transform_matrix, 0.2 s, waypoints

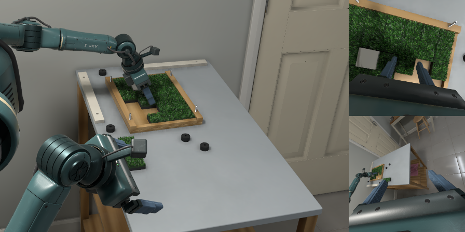R 332 -337 368, 70 40 -59, 18 -90 -40, 110. L 603 468 44, 42 0 -91, 0 -100 0, 53. Base. Camera 85 -1105 1001, 31 79 -53, 94 -32 7
right matrix: 0.694 0.176 0.698 0.332 -0.176 -0.899 0.401 -0.337 0.698 -0.401 -0.593 0.368; gripper: 0.110
left matrix: 0.907 -0.002 0.421 0.603 -0.003 -1.000 0.000 0.468 0.421 -0.001 -0.907 0.044; gripper: 0.053
base: 0.000 0.000 0.000

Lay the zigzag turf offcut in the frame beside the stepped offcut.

left matrix: 0.909 0.010 0.418 0.603 0.010 -1.000 0.003 0.467 0.418 0.001 -0.909 0.044; gripper: 0.055
